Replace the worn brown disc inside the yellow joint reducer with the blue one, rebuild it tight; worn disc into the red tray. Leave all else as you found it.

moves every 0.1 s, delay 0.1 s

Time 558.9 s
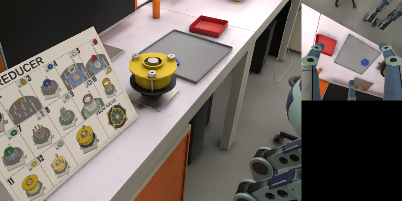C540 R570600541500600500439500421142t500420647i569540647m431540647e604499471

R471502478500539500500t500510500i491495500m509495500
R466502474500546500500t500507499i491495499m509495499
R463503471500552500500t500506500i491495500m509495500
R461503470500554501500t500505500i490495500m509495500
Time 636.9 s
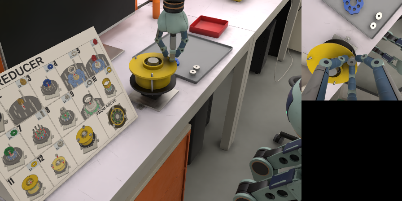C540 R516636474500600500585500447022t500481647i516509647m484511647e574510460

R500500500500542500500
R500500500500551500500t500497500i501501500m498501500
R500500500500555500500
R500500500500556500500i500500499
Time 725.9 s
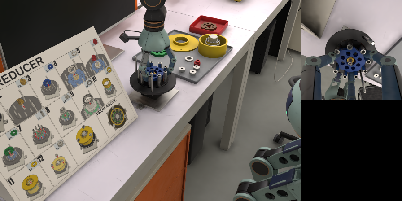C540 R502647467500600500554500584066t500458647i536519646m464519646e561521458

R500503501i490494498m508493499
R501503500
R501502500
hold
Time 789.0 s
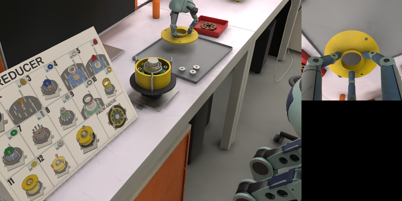C540 R528650547500600501400500504060t500463646i533519646m467519646e573535498

R483469447
R482469447
R482469447
R482471447
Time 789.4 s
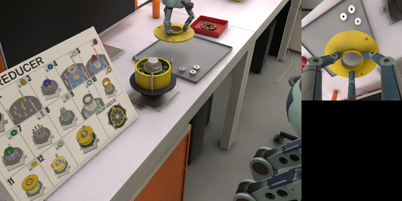C540 R520637524500600501400500504060t500463646i533519646m467519646e574521483

R481474445
R481479443
R481485441499499500500
R480491440
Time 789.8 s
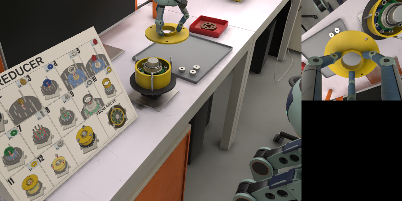C540 R512626497500600501400500503060t500463646i533519646m467519646e575512467

R480494441
R481497443
R483501452
R486505461
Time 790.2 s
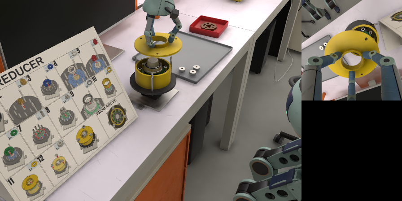C540 R505624475500600501400500503060t500463646i533519646m467519646e574510460

R492513476
R496519489
R499513497
hold
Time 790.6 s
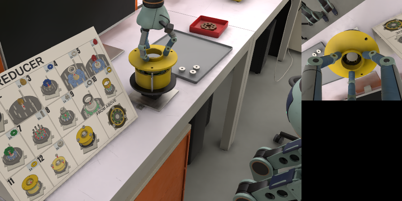C540 R502630466500600500400500503060t500463646i533519646m467519646e569513456

hold
hold
R500501500
hold
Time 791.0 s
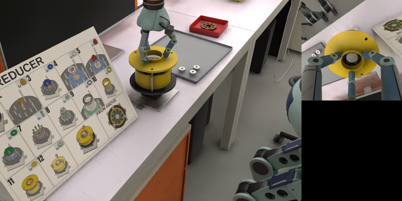C540 R502631466500600500400500503060t500463646i533519646m467519646e569513456

R500503500
R500505501
R500505501
R500504500
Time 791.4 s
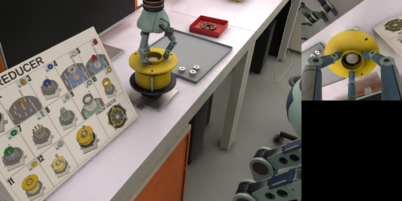C540 R502632466500600500400500503060t500463646i533519646m467519646e568514456

hold
hold
hold
R499501500
hold
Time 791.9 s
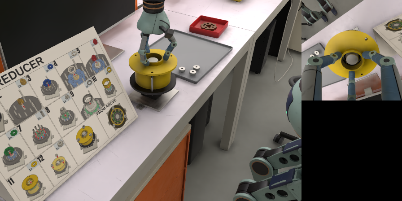C540 R502633466500600500400500503060t500463646i533519646m467519646e568514456

R499502500
R500504500
R500507500
R500508500
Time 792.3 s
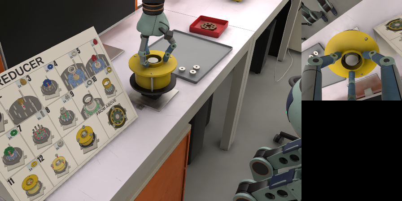C540 R502635466500600500400500503060t500463646i533519646m467519646e567515456

R500505500
hold
hold
R499498500
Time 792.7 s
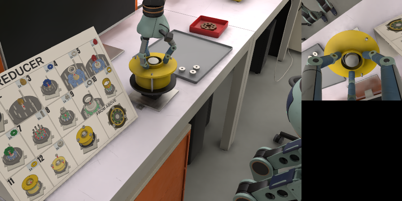C540 R502636466500600500400500503060t500463646i533519646m467519646e566516457

R499494500
R500495500
hold
hold
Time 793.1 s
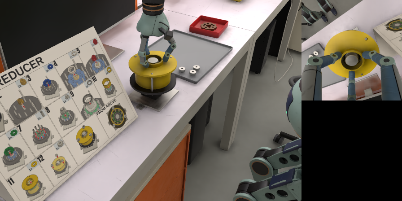C540 R502634466500600500400500503060t500463646i533519646m467519646e567515456

R500501500
R500504500
R500507500
R500505500
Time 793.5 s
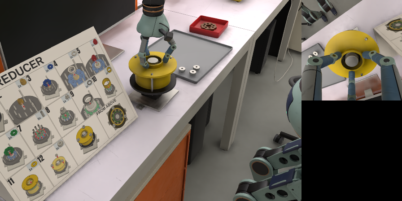C540 R502636466500600500400500503060t500463646i533519646m467519646e566515456

R500502500
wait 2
Rt500505499i493496498m507496498
Rt500501500i499500500m501500500
Rt500498500i502501500m498501500
Rt500496500i504502500m497502500
Rt500491500i507504500m493504500
Rm493504500
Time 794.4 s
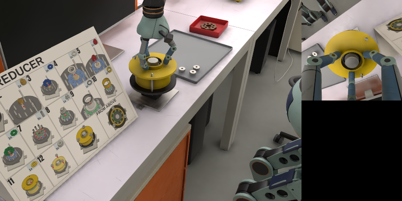C540 R502637466500600500400500503065t500460647i535520646m465520646e566516457

Ri504503500m496502500
Ri501501500
hold
hold
R500494500
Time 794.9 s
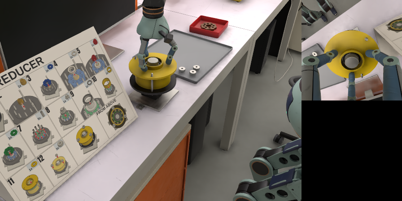C540 R502637466500600500400500503078t500453647i541523646m459523646e566516457

R500484500
R500482500
R500490500
hold
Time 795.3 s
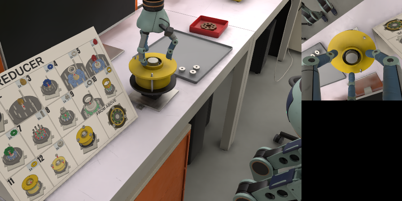C540 R502631466500600500400500503078t500453647i541523646m459523646e568514456

R500500500
hold
R502495502500498500500t500512500i490494500m510494500
R505487506500496500500
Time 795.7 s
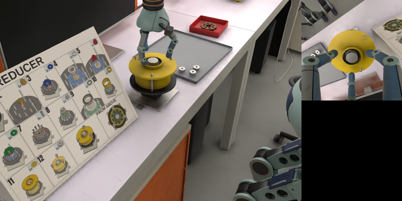C540 R502631466500600500400500503078t500453647i541523646m459523646e569514456

R511486514500492500500t500512500i490494500m510494500
R518493523500486500500t500512500i490494500m510494500
R525500532500480500500t500511500i490494500m510494500
R530502539500475500500t500503499i497498499m503498499
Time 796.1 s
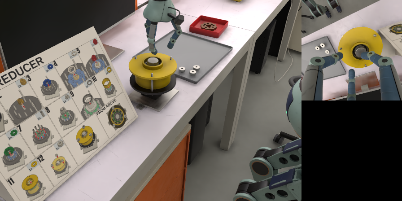C540 R508627474500600500401500486048t500469647i528516647m472516646e573510458

R531501540500475499500t500506498i492496498m508496498
R527501535501478499500t500502500i499500500m501500500
R521506526501483499500t500506499i494497499m506497499
R514513518500488500500t500508498i491495497m509495497
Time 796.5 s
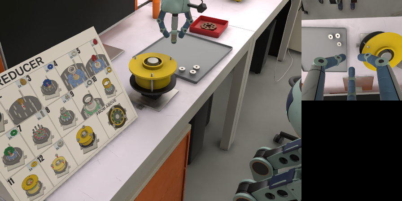C540 R520628490500600500411500454035t500475646i522513646m478513646e579508464

R512523515500490500500t500501500i499499500m501499500
R513534517501489499500t500503500i495497499m504497499
R513542518501489500500t500495502i505503503m495503503
R513545516500490500500
